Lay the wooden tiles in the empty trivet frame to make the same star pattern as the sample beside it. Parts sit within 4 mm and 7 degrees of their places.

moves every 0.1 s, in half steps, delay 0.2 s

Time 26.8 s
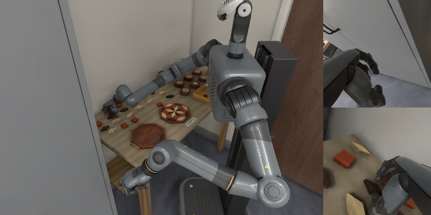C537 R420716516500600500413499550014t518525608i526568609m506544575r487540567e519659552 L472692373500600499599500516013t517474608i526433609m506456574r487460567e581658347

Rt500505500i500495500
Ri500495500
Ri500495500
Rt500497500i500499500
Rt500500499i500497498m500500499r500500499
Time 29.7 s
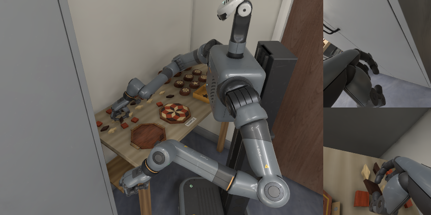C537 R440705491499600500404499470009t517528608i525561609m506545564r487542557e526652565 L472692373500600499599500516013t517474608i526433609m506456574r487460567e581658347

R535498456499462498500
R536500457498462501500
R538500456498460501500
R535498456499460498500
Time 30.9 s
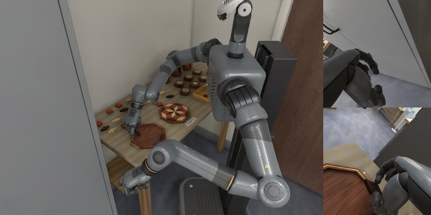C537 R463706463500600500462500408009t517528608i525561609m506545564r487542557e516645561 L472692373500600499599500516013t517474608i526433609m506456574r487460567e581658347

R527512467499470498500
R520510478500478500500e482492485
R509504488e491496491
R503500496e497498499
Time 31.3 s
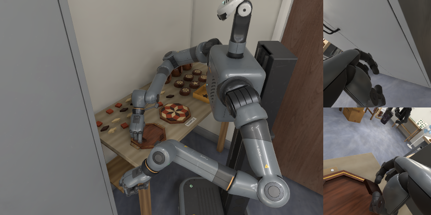C537 R469708455500600500485500401009t517528608i525561609m506545564r487542557e512645556 L472692373500600499599500516013t517474608i526433609m506456574r487460567e581658347

Re501500502
hold
hold
R499504503498498501500
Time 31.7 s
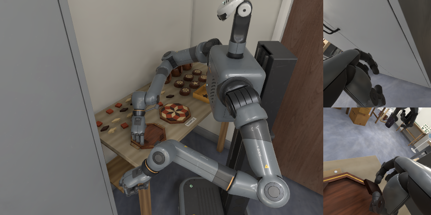C537 R470709454500600500488500401009t517528608i525561609m506545564r487542557e511644556 L472692373500600499599500516013t517474608i526433609m506456574r487460567e581658347

R500510504
R502514504500498500500
R501514502
R500514500
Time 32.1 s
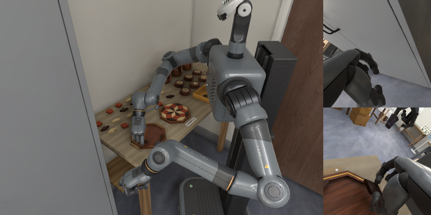C537 R470711454500600499489499401009t517528608i525561609m506545564r487542557e512645556 L472692373500600499599500516013t517474608i526433609m506456574r487460567e581658347

R500514500
R499510498
R499506498
hold
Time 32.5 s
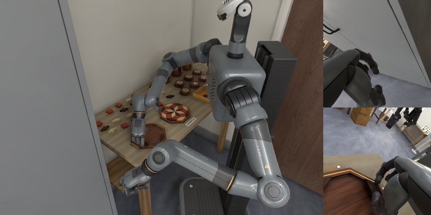C537 R470713454500600499489499401009t517528608i525561609m506545564r487542557e512646555 L472692373500600499599500516013t517474608i526433609m506456574r487460567e581658347

hold
Ri499493497r500501499
Rt501504499i500497499
Rt500499500i500501500r500499500
Rr500499501
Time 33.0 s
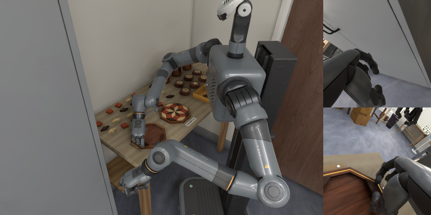C537 R470714454500600499490499401009t517528608i525561609m506545564r486543557e512646555 L472692373500600499599500516013t517474608i526433609m506456574r487460567e581658347

Rt500497500i500502500
Rt500497500i501505500m500499503r500499503
Rt500499500m500500506r500499505
Rm500500506r500499505
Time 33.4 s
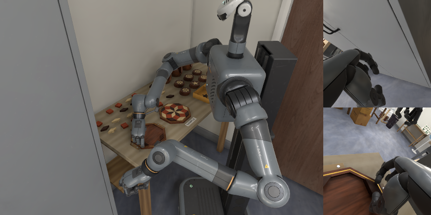C537 R470714454500600499490499401011t517526608i525563609m506545564r487542557e512646555 L472692373500600499599500516013t517474608i526433609m506456574r487460567e581658347

Rm500500506r500499506
Rm500499505
Rm500499504r500500503
hold
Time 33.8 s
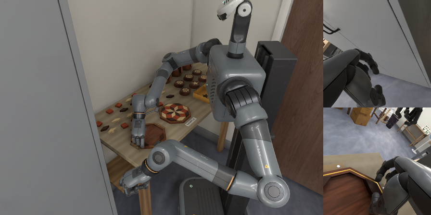C537 R470714454500600499489499401013t517526608i526567609m506544572r487540564e512646555 L472692373500600499599500516013t517474608i526433609m506456574r487460567e581658347

Rr500500501
hold
R500490500
R500478500t500499500i500501500
R487464514
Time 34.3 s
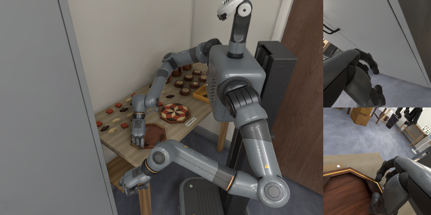C537 R470714454500600499489499401013t517526608i526567609m506544574r487540567e512646555 L472692373500600499599500516013t517474608i526433609m506456574r487460567e581658347

R467454536i500501500
R447462557t500499500
R434480571500498500500
R427494579
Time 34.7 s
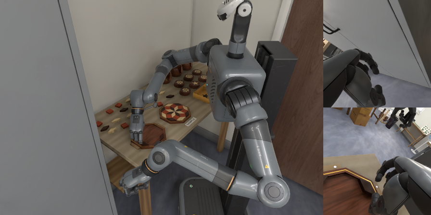C537 R465705459499600499490499401014t517525608i526568609m506544574r487540567e511640559 L472692373500600499599500516013t517474608i526433609m506456574r487460567e581658347

R425500580
R427500579
R427500579500498500500
R427502579
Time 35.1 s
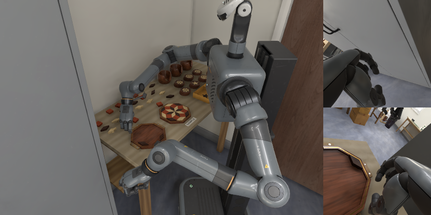C537 R452704474499600499490499400015t517525608i526568609m506544574r487540567e512637561 L472692373500600499599500516013t517474608i526433609m506456574r487460567e581658347

R426504577
R430508575
R436512570
R449514553
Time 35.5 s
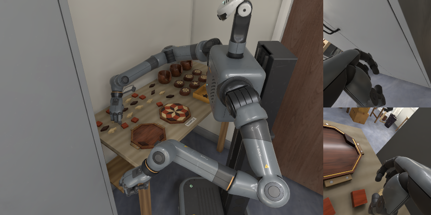C537 R436704491500600498491498400015t517524608i526568609m506544574r487540567e510637559 L472692373500600499599500516013t517474608i526433609m506456574r487460567e581658347

R468510534
R485506518
R495502507
R499500503500498500500
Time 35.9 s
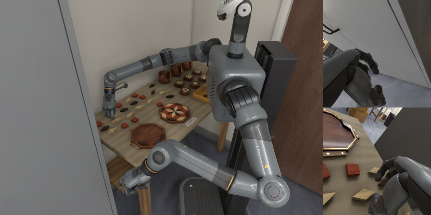C537 R425707503500600498491498400015t517524608i526568609m506544574r487540567e506638552 L472692373500600499599500516013t517474608i526433609m506456574r487460567e581658347

Re497492499
hold
hold
R506506499
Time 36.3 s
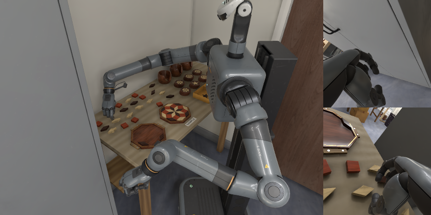C537 R424707504500600498492498400015t517524608i526568609m506544574r487540567e505637552 L472692373500600499599500516013t517474608i526433609m506456574r487460567e581658347

R511514499503502501500
R512526500
R511536499
R508534498
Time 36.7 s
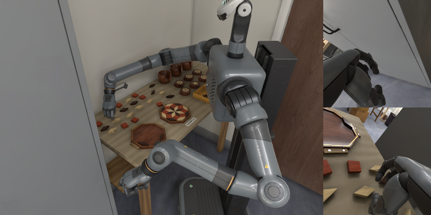C537 R426709504499600500492500400015t517524608i526568609m506544574r487540567e506638553 L472692373500600499599500516013t517474608i526433609m506456574r487460567e581658347

R502522499
R500510500
hold
hold
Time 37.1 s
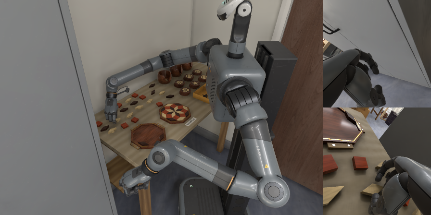C537 R427715503500600500491500400015t517524608i526568609m506544574r487540567e506641552 L472692373500600499599500516013t517474608i526433609m506456574r487460567e581658347

Rt500503500i500497500
Rt500505500i499495500
Ri499495500
Ri499495500
Rt500499500i500499500
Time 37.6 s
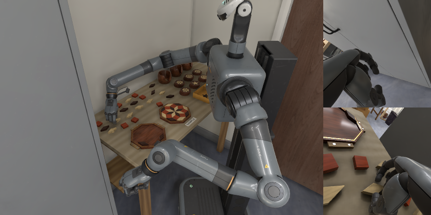C537 R427716504499600500491500400010t517528608i526564609m506544574r487540567e507641552 L472692373500600499599500516013t517474608i526433609m506456574r487460567e581658347

Rt501500498i500497498r500500499
Rt501504497i500495496m500500497r500500497
Rt501506497i500493496
Rm500500497r500500497
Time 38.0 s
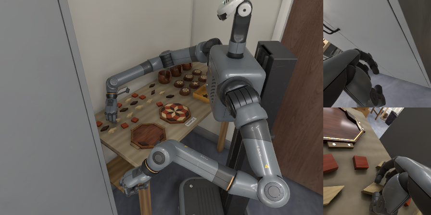C537 R427715503499600500491500400009t517528608i525562609m506544574r487540566e506641552 L472692373500600499599500516013t517474608i526433609m506456574r487460567e581658347

Rt500507498i499493498m500500497r500500497
Ri499493497m500500497r500500497
Rm500500497r500500497
Rt501507497m500500497r500500497
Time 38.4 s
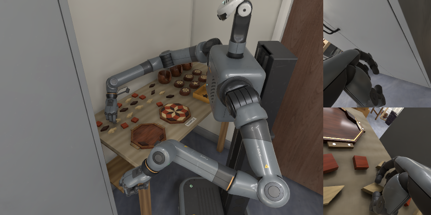C537 R427715504499600500491500400008t517528607i525562609m506544571r487540562e507641552 L472692373500600499599500516013t517474608i526433609m506456574r487460567e581658347

R500498500
R500488500m500500497r500501498
R502474499
R517456486
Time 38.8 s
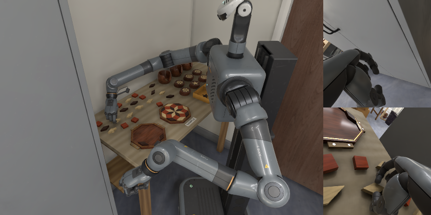C537 R427715503500600500491500400008t517528608i525562609m506544567r487540559e507641552 L472692373500600499599500516013t517474608i526433609m506456574r487460567e581658347

R536448471m500501498r500501499
R558462452e523478542
R576482440
R582494434500502500500
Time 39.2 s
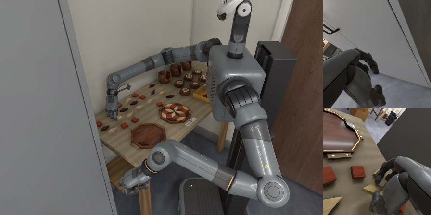C537 R432706499499600500491500400008t517528608i525562609m506544564r487542557e510636560 L472692373500600499599500516013t517474608i526433609m506456574r487460567e581658347

R581498432
R581500432499500498500
R581500432
R581500432
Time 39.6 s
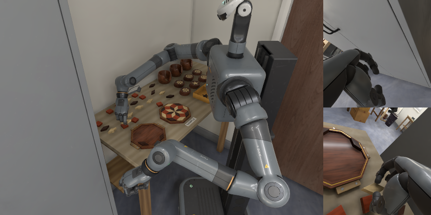C537 R447705486499600500490500400009t517528608i525562609m506545563r487542557e514636565 L472692373500600499599500516013t517474608i526433609m506456574r487460567e581658347

R581500432e503506501
R580504433
R578506434
R575512438
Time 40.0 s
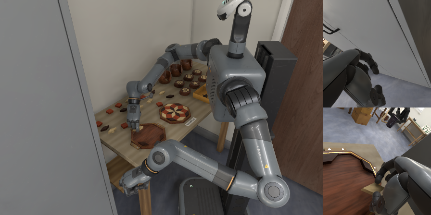C537 R465705472499600500491500400009t517528608i525562609m506545563r487542557e516637566 L472692373500600499599500516013t517474608i526433609m506456574r487460567e581658347

R566516445
R547516460
R529512477
R513508491500502500500
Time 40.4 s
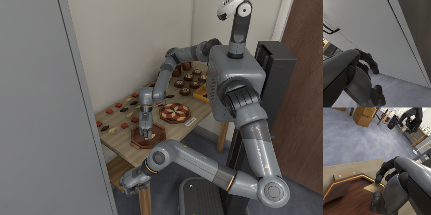C537 R482708457500600500491500400009t517528608i525562609m506545563r487542557e517645562 L472692373500600499599500516013t517474608i526433609m506456574r487460567e581658347

hold
hold
hold
R501502502
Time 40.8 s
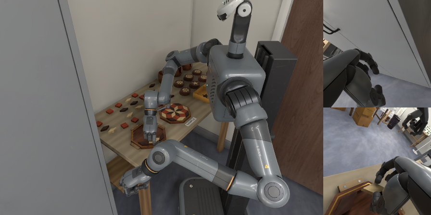C537 R484709455499600500490500401009t517528608i525562609m506545563r487542557e517646561 L472692373500600499599500516013t517474608i526433609m506456574r487460567e581658347

R502508504498498501500
R501512502
R500516500
R500516500
R500514500
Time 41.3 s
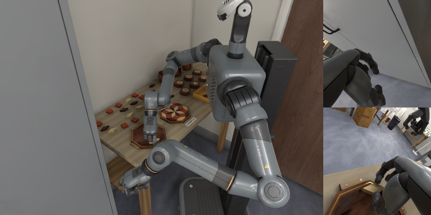C537 R485711455499600499491499400009t517528608i525562609m506545563r487542557e518647561 L472692373500600499599500516013t517474608i526433609m506456574r487460567e581658347

R499510498
R501506497
hold
R500502500
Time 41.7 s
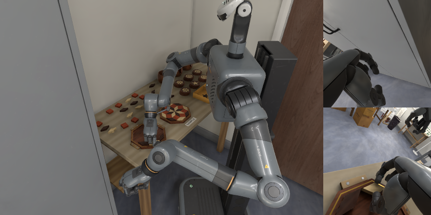C537 R485714455499600499491499400009t517528608i525562609m506545563r487542557e518649561 L472692373500600499599500516013t517474608i526433609m506456574r487460567e581658347

hold
hold
Rt501505498i500494498r500501500
Rt500502499i500498499
Rt500499500i500501500r500499500
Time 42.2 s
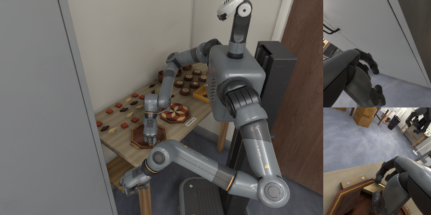C537 R485714455499600499491499400009t517528608i525562609m506545563r487542557e518649561 L472692373500600499599500516013t517474608i526433609m506456574r487460567e581658347

Rt500498500i500502500r500499500
Rt500497501i500503500
Rt500498500i500504500m500499504r500499504
Rm500500506r500499505
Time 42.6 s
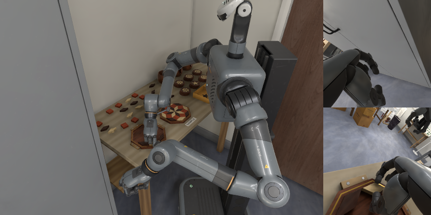C537 R485714455499600499491499400010t517527608i525563609m506545563r487542557e518649561 L472692373500600499599500516013t517474608i526433609m506456574r487460567e581658347

Rm500501507r500499505
Rt500501500m500500506r500500506
Rm500499505
Rm500499504r500500503
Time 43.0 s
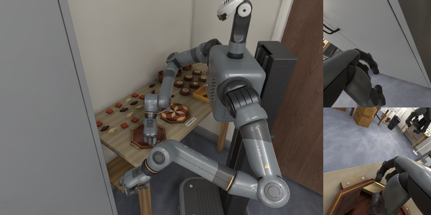C537 R485714455499600499491499400014t517525608i526566609m506545570r487540562e518649561 L472692373500600499599500516013t517474608i526433609m506456574r487460567e581658347

hold
hold
R500488500500502500500
R499474503500504500500t500497500i500503500
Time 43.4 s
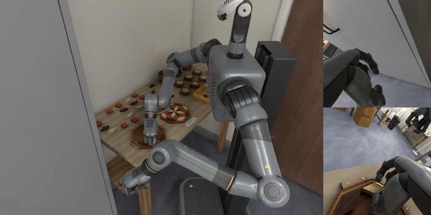C537 R485714455499600499491499400012t517526608i526566609m506544575r487540566e518649561 L472692373500600499599500516013t517474608i526433609m506456574r487460567e581658347

R488460520500512500500t500494500i500506500
R477454540500520500500t500494500
R463464561500526500500
R452482579500528500500
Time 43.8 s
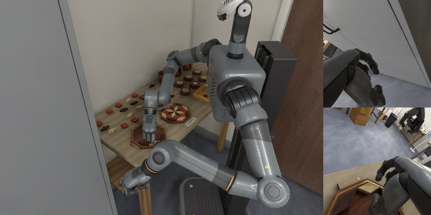C537 R482706459499600499482499402020t517521608i526571609m506544575r487540566e520645565 L472692373500600499599500516013t517474608i526433609m506456574r487460567e581658347

R447496586500528500500
R447500586500528500500
R447502586502530499500
R446500585500530500500
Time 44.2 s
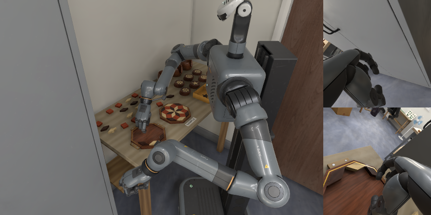C537 R471704477499600499462499408021t517520608i526572609m506544575r487540566e527639574 L472692373500600499599500516013t517474608i526433609m506456574r487460567e581658347

R446502585500528500500
R447506586500528500500
R452510579500526500500e514478513
R458514569500524500500e509484509
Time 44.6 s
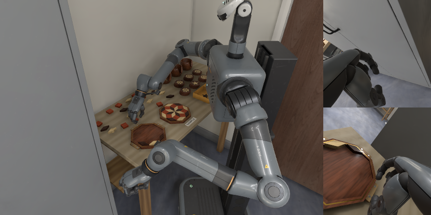C537 R461704493499600500445499417021t517520608i526572609m506544575r487540566e532635578 L472692373500600499599500516013t517474608i526433609m506456574r487460567e581658347

R468510550500518500500e507494505
R482510530502510499500e505504502
R492504514503504501500
hold
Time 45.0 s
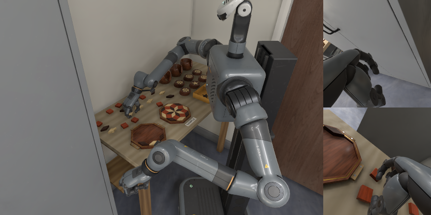C537 R453707507499600499432499426021t517520608i526572609m506544575r487540566e534632580 L472692373500600499599500516013t517474608i526433609m506456574r487460567e581658347

hold
hold
hold
hold
R504506498
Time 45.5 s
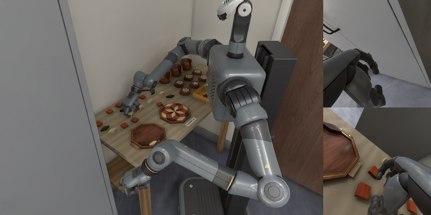C537 R452707508499600500432499427021t517520608i526572609m506544575r487540566e535632580 L472692373500600499599500516013t517474608i526433609m506456574r487460567e581658347

R506516494
R509530491497500499500
R509538491
R504532495
R504522498
